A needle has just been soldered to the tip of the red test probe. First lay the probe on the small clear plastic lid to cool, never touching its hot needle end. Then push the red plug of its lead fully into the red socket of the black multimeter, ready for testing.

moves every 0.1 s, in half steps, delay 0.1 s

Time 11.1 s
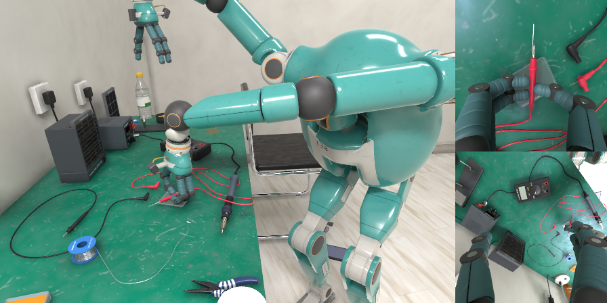C524 R440523495500600500571500429126t500425646i512574647m488574647e492486544 L459608428482598505435485574005t500513629i512491631m488491630e541540410

R497520499500474500500t500512500i500488500m500488500 Lt500499500i500501500m500499500
R497532497500458500500t500511500i500489500m500489500 Lt500502500i500498500m500498500
R496542495500446500500t500509499i500490499m500490499 L500500500t500503500i500497500m500497500
R496546495500440500500t500507500i500489500m500489500 L500488500t500504500i500496500m500495501
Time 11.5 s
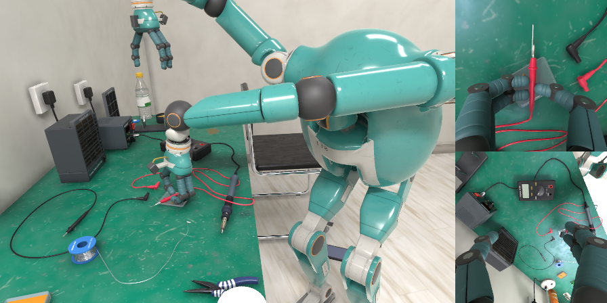C524 R440529494500600500586501448107t500437646i512561647m488561647e490489546 L459608428482598505435485574007t500514630i512490631m488491629e541540410

R497548497500438500500t500506500i500489500m500489500 L501474497t500508500i500491500m500490501
R497548497500438500500t500506500i500488500m500488500 L512462492502500499500t500506500
R497548497498438501500t500507500i500489500m500489500 L526454483
R496548495500438500500t500507500i500489500m500489500 L539440472t500501500
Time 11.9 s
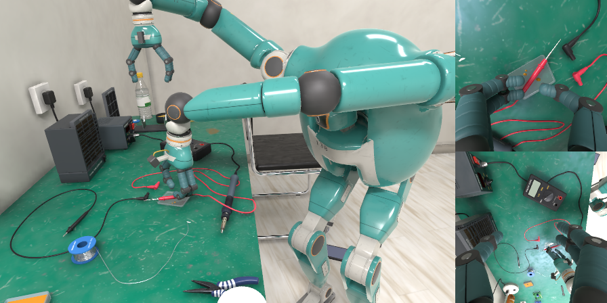C524 R439539493500600500600500493085t500445646i512548647m488548647e485497549 L461602427482598505435484574022t500521630i512482631m488482630e542536406

R496548495500438500500t500508500i500488500m500488500 L550430466499500498500
R496548495500438500500t500509500i500488500m500488500 L559428461
R498546494500436500500t500509500i500488500m500488500 L565434457
R497544492500438500500t500509500i500488500m500488500 L571444453501500496500
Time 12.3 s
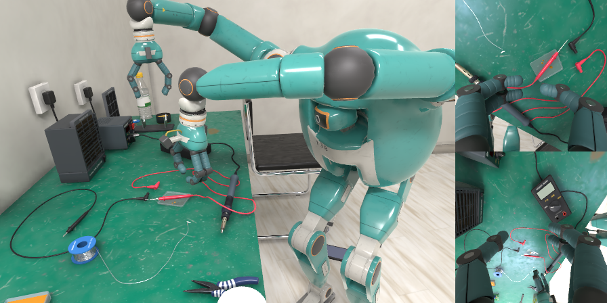C524 R438550492500600500592500540062t500455646i512534647m488534647e482504551 L472587419483598505435485574024t500522630i512480631m488481630e549524388

R497542491500438500500t500510500i500488500m500488500 L574452450e553454433
R498542488500436500500t500512500i500494500m500494500 L576458449498502494500
R499542485498436501500t500512500i500495500m500495500 L577464446498502494500
R500538481498438501500t500513500 L579466446500500494500
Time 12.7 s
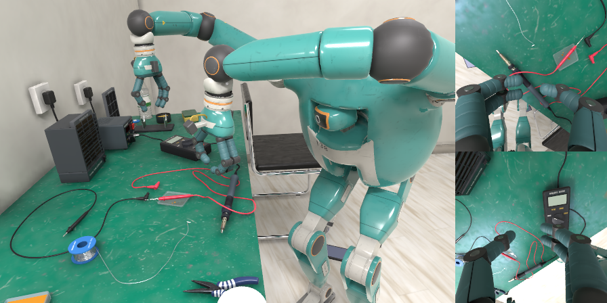C524 R437560490500600500562500578038t500467646i512523647m488523647e479507551 L489576408485599504435487575024t500522630i512480631m488481630e562514373

R500534475500438500500t500503499i500495499m500495499 L581466445499500492500
R502528468500438500500t500510496i500491497m500491497 L579466446497500492500
R502522461500438500500t500503500i500501500m500501500 L577468446498500494500
R504518454501438502500i500503501m500503501 L577466446498500494500e574476464
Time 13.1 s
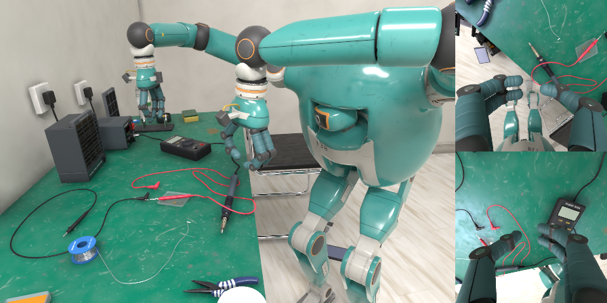C524 R438567484501600500519500598021t500478644i512516645m488516645e474516549 L506569396489599503434491574024t500522630i512480631m488481630e577508361

R505518452499438503500 L579466446498500494500e574480469
R505516452498438501500 L579466446498500494500e579482471
R505516452500438500500 L579468446500500494500
R506518449500438500500e477530457 L578468444499500492500e543496490
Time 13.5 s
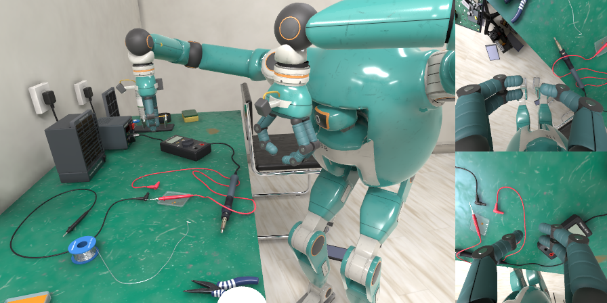C524 R439570473500600500472500596025t500478646i512520647m488520647e466530541 L524561384492600502433494574024t500522630i512480631m488481630e594504353

R506518449500436500500e482516460 L579466446e579492484
R505516452500438500500e485514461 L579466446499500496500
R505516454499438503500e486508460 L579466446498500494500
R504518454498438501500e488510464 L573470448498500494500
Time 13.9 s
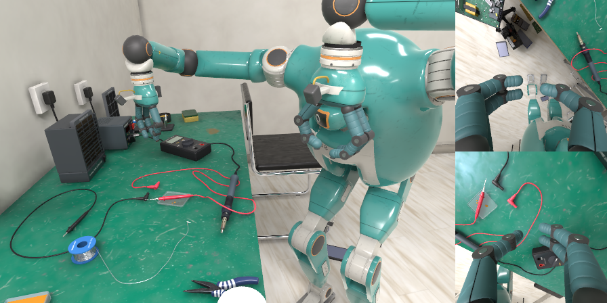C524 R440574462500600500431500572025t500478646i512520647m488520647e462535532 L542554372496600501433497574024t500522630i512480631m488481630e613502349

R504518456500438500500 L567472454498500494500
R506520456500438500500 L552478466
R504522456498444501500 L532482476
R504536463498456501500 L515494489499500498500
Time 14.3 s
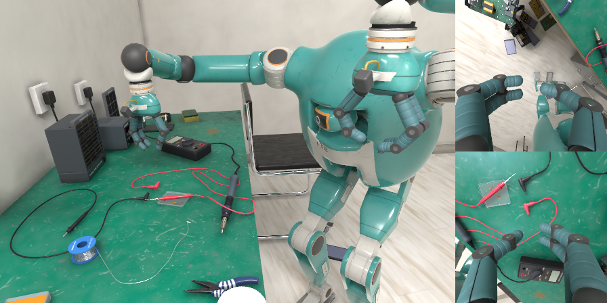C524 R441578452500600500406500533025t500478646i512520647m488520647e459539523 L555548364499600500433499574024t500522630i512480631m488481630e627503349

R502542468498470501500
R502546476500484500500 L500500500499500498500
R502548480
R501544485
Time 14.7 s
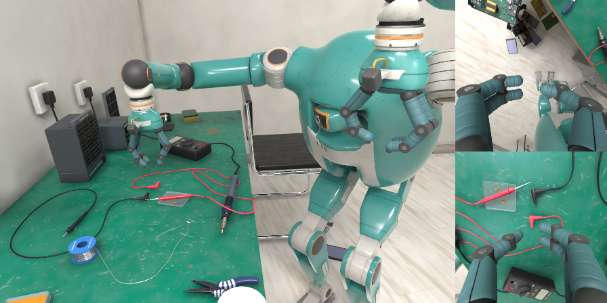C524 R442588445500600500401500513025t500478646i512520647m488520647e458544517 L556548363500600500433500574024t500522630i512480631m488481630e629503349

R501536489
R502520495
R501506497
R500500500
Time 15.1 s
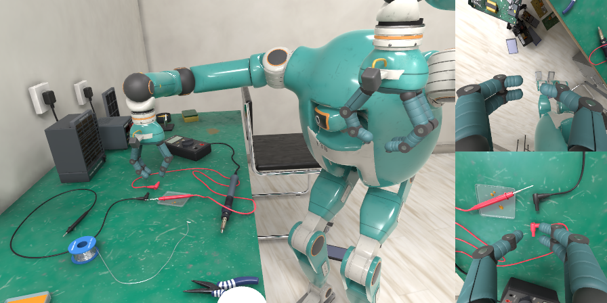C524 R442594443500600500401500514025t500478646i512520647m488520647e458548515 L556548363500600500433500574024t500522630i512480631m488481630e628503349

hold
R498502501
R495512504
R492524509
R492528509
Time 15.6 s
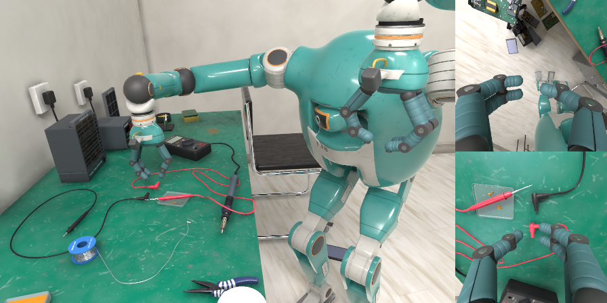C524 R441596444500600500401500514025t500478646i512520647m488520647e459548516 L556548363500600500433500574024t500522630i512480631m488481630e628503349

R496528506500502500500
R499526503
R500520500
R500516500
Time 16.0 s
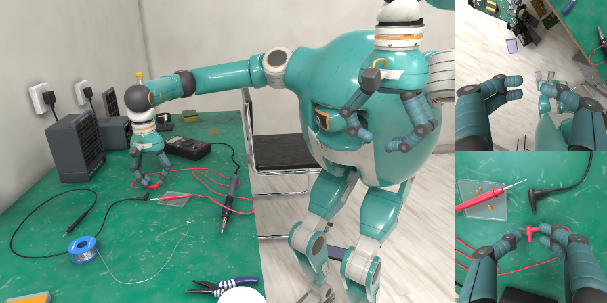C524 R441602445500600500401500515025t500478646i512520647m488520647e459550517 L556548363500600500433500574024t500522630i512480631m488481630e628503349

R500512500
R500508500
hold
hold
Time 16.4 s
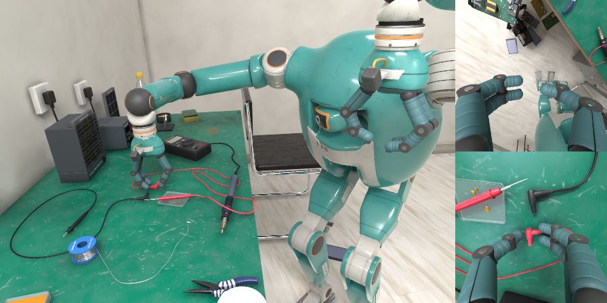C524 R440604445500600500401500515025t500478646i512520647m488520647e459551517 L556548363500600500433500574024t500522630i512480631m488481630e628503349

Ri500501500
Rt500505500i500496500m500495500
Rt500506500i500495500
Rt500506500m500494500
Rt500506500i500495500m500494500
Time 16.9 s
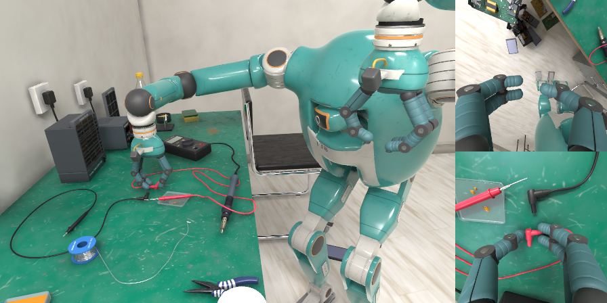C524 R440604445500600500401500515019t500482646i512518647m488518647e459551517 L556548363500600500433500574024t500522630i512480631m488481630e628503349

Rt500500499i500495500m500494500
Ri500494499m500494499
Ri500494499m500493499
Ri500494500m500494500
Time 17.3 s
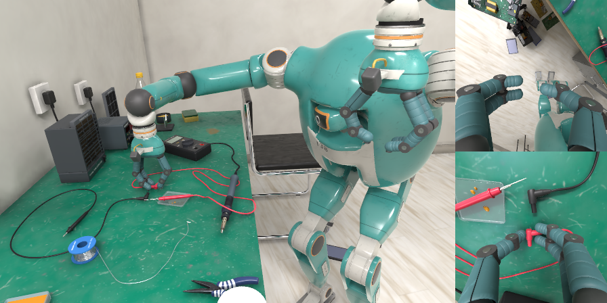C524 R440604445500600500401500515013t500483646i512514647m488512647e459551517 L556548363500600500433500574024t500522630i512480631m488481630e628503349

Ri500495500m500494500
Ri500495500
Ri500498499m500498499
Rt500505499i500497499m500496498
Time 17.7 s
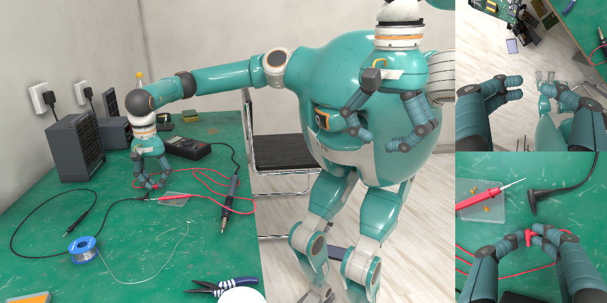C524 R440604445500600500401500515009t500481646i512509647m488507648e459551517 L556548363500600500433500574024t500522630i512480631m488481630e628503349

Rt500507498i500496498m500494497
Ri500496498
Rt500507498i500496498m500493497
hold
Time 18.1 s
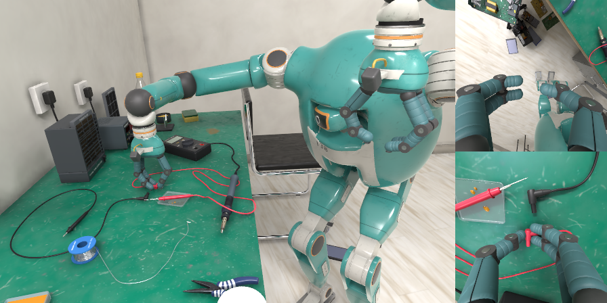C524 R440604445500600500401500515006t500483645i512506646m488507647e459551517 L556548363500600500433500574024t500522630i512480631m488481630e628503349

Ri500497499
R500498500t500506498
R500490500
R501482502
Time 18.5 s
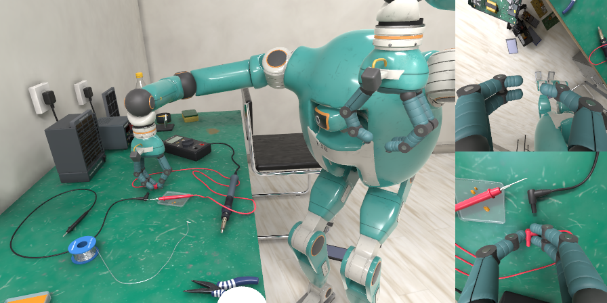C524 R440604445500600500401500515006t500483645i512506646m488507647e459551517 L556548363500600500433500574024t500522630i512480631m488481630e628503349

R501476502
R501470504500504500500
R505458509500512500500
R510448516498520501500
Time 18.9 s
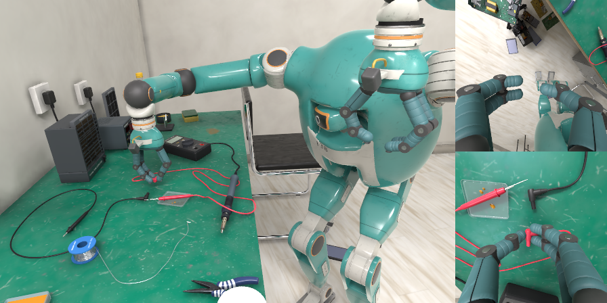C524 R441598446500600500401500517006t500483645i512506646m488507647e459549517 L556548363500600500433500574024t500522630i512480631m488481630e628503349

R512454517496528501500
R512468517497534503500
R510480518497536503500
R510486516496536501500
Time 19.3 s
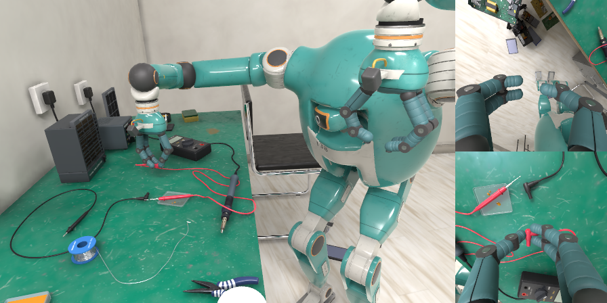C524 R443589449498600498408499539006t500483645i512506646m488507647e459544522 L556548363500600500433500574024t500522630i512480631m488481630e628503349

R510490516494536502500
R510492516495536504500
R511494515495536504500
R511494515495536504500
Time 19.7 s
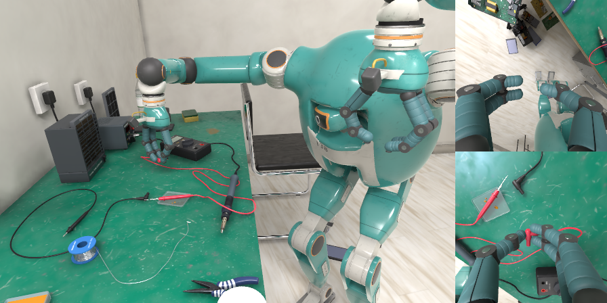C524 R445587453494600495422499563006t500483645i512506646m488507647e461541528 L556548363500600500433500574024t500522630i512480631m488481630e628503349

R510492516496536506500
R510494516496536506500
R509494514496536506500
R511496515498536505500
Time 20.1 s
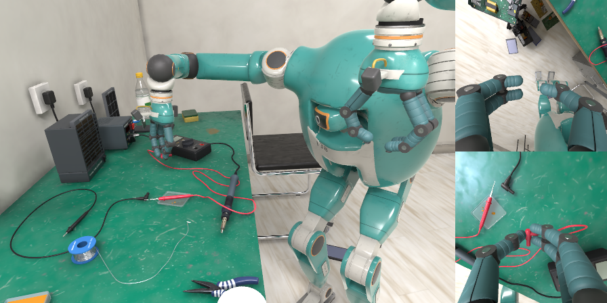C524 R447585456488599493442498582006t500483645i512506646m488507647e462538533 L556548363500600500433500574024t500522630i512480631m488481630e628503349

R511494513498536507500
R509494514497536510500
R510496516497536510500
R511496515498536507500
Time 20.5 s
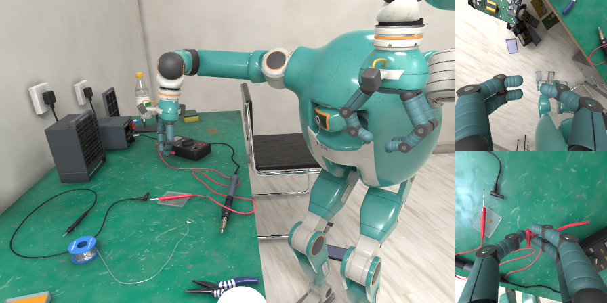C524 R449584459480598495467498594006t500483645i512506646m488507647e463535536 L556548363500600500433500574024t500522630i512480631m488481630e628503349

R511496513499536509500
R509496514499534509500i500498499
R509496514501534508500
R511496513501536510500
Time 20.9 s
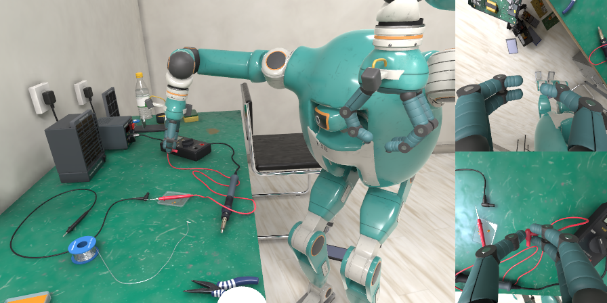C524 R451583463472596500493498600006t500483645i512506646m488507647e464534537 L556548363500600500433500574024t500522630i512480631m488481630e628503349

R511496513501536510500
R509496514501534510500
R508496512503536509500e492506482
R510496511504536511500e492492475
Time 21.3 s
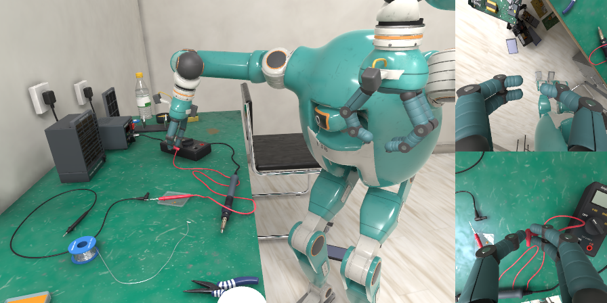C524 R453582466466594509521498598006t500483645i512506646m488507647e463535535 L556548363500600500433500574024t500522630i512480631m488481630e628503349

R510498511506534511500e492486477 Le500500500
R509498514506534511500e492484477 L500502500
R509498514505536509500e492484477
R508498512507536508500e493486473 Le502500499
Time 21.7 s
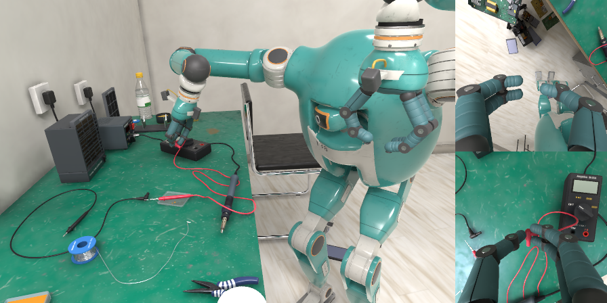C524 R455581469462590522546497589006t500483645i512506646m488507647e461533529 L556548363500600500433500574024t500522630i512480631m488481630e628503349

R508498512508534510500e494484470 Le502500499
R511498513508534512500e497472472 Le500500500
R511498515510534511500e499458471
R511496515512534511500e499456471
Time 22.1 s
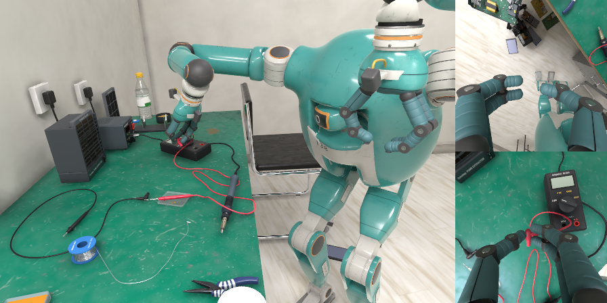C524 R457581472463585537568498573006t500483645i512506646m488507647e460529523 L556548363500600500433500574024t500522630i512480631m488481630e628503349

R512498517513532513500e501456466
R513500521515530514500e502458463
R517498524520526514500e504458456
R518500528524522515500e506458449
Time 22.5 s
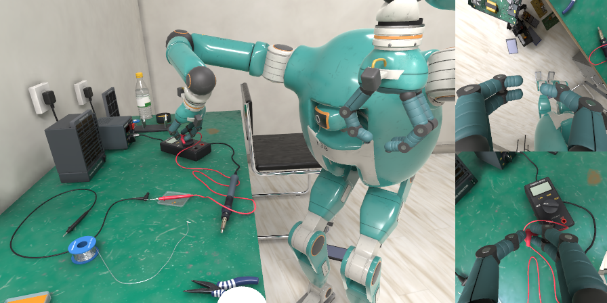C524 R460580477465577554583499555006t500483645i512506646m488507647e460519516 L556548363500600500433500574024t500522630i512480631m488481630e628503349

R519500530529518516500t500507497i500499500e507460445
R521500531530514515500e509464440
R522502533533510516500e508472438
R522502535533506516500e510482435
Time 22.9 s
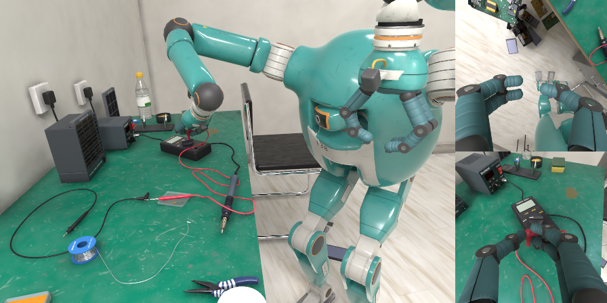C524 R465579484464558573590500544006t500484645i512507646m488507647e462510504 L556548363500600500433500574024t500522630i512480631m488481630e628503349

R522504535532504514500e511492433
R522510535532502514500e510504431
R522518533530500513500e505520439
R522526533525500511500
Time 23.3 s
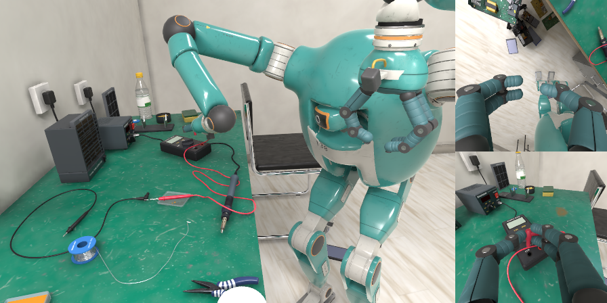C524 R469580491460534585591500542006t500484645i512507647m488507647e464508489 L556548363500600500433500574024t500522630i512480631m488481630e628503349

R519530530517500507500
R514528523512500504500
R508516512
hold
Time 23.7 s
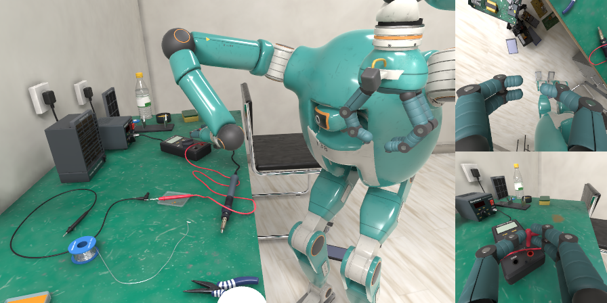C524 R473586497458521589591500542006t500484645i512507647m488507647e464516481 L556548363500600500433500574024t500522630i512480631m488481630e628503349

hold
hold
R501510497
R502520495
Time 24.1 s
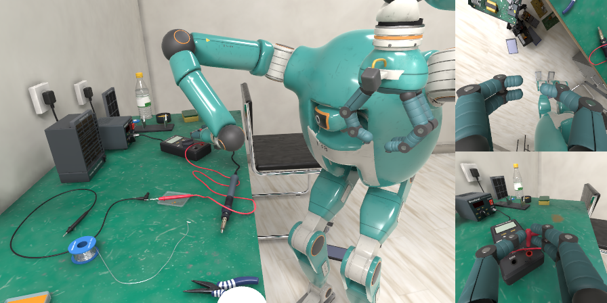C524 R473586497459521589591500542006t500484645i512507647m488507647e464517480 L556548363500600500433500574024t500522630i512480631m488481630e628503349

R502522495
R501518497
R500510500
hold
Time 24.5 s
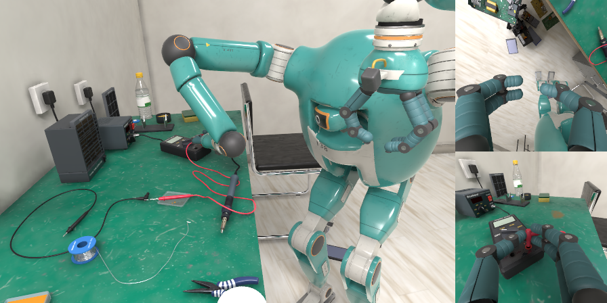C524 R473590497459521589591500542006t500484645i512507647m488507647e464520478 L556548363500600500433500574024t500522630i512480631m488481630e628503349

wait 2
R499502503
R499504504
R499506504
R499506503
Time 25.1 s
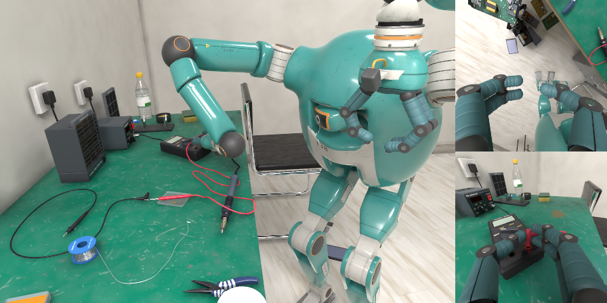C524 R473591497459521589591500542006t500484645i512507647m488507647e464521478 L556548363500600500433500574024t500522630i512480631m488481630e628503349

R500506500
hold
R500502500t500505498i500497499m500492497
R500502500
hold
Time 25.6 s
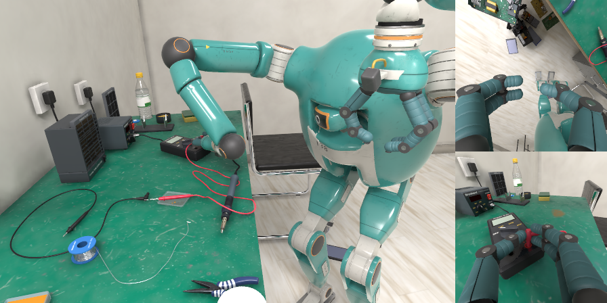C524 R473592497459521589591500542006t500484645i512507646m488507647e464522478 L556548363500600500433500574024t500522630i512480631m488481630e628503349

hold
R499500496
R500500494
R500502494
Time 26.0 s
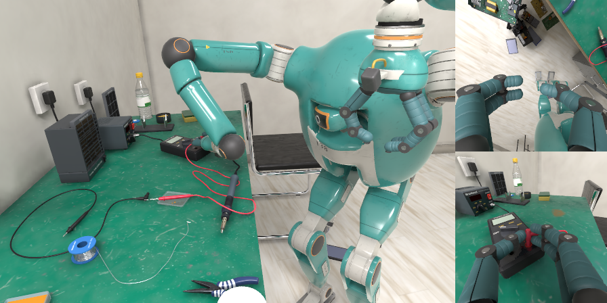C524 R473592497459521589591500542006t500483645i512506646m488506647e464522478 L556548363500600500433500574024t500522630i512480631m488481630e628503349

R500502494
R499502492
R499502492500500500500
R498502494
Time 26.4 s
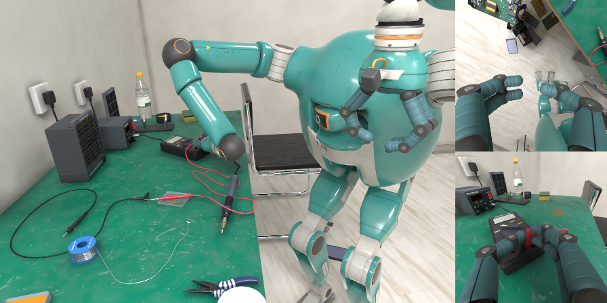C524 R473593496459521589591500542006t500483645i512506646m488507648e464522477 L556548363500600500433500574024t500522630i512480631m488481630e628503349

hold
Ri500499500m500490495
hold
hold
R499500496
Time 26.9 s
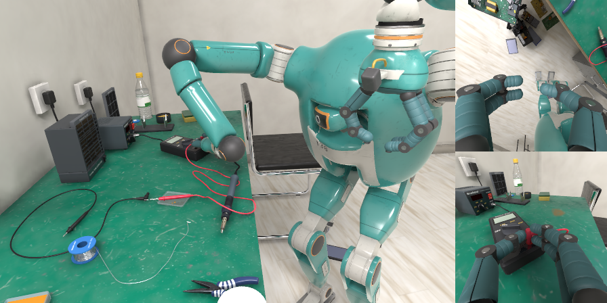C524 R473593495459521589591499542006t500483645i512506646m488507648e464522476 L556548363500600500433500574024t500522630i512480631m488481630e628503349

R499502496
hold
R499504496
hold
